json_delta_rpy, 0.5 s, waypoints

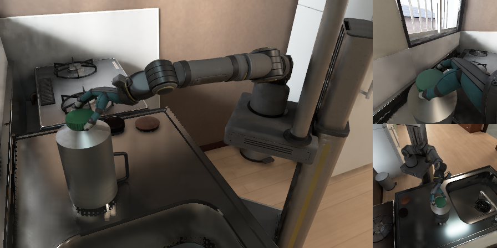R 444 561 240, 40 63 -66, 87 -49 5, 60, tips 16 3 106, 19 76 105, 5 76 105. Camera 13 1048 632, 28 -79 -55, -93 -35 4

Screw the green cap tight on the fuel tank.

{"arm": {"position": {"x": -3.1, "y": 3.0, "z": -6.1}, "rotation": {"roll": -0.1, "pitch": 0.6, "yaw": -4.8}, "grip": 0.56, "thumb": {"thumb_x": -0.9, "thumb_y": 30.9, "thumb_z": -3.5}, "index": {"index_x": -1.4, "index_y": -23.1, "index_z": -2.5}, "middle": {"middle_x": -1.0, "middle_y": -9.0, "middle_z": -0.5}}}
